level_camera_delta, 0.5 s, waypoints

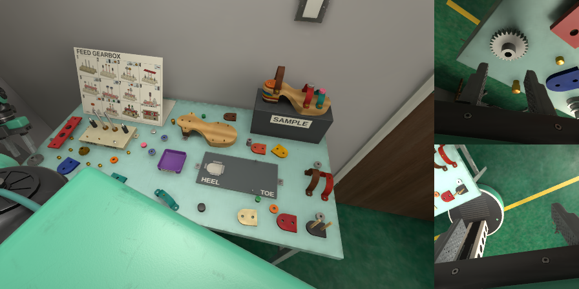R 570 136 130, 0 100 0, 89 0 -46, 110. L -716 595 432, 13 91 -40, 95 0 30, 47. Base. Head 27 52. Camera 659, 0 79 61, 100 0 0

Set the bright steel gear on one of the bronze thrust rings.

R500500500 L500507500500500500500 B500500500 E500500
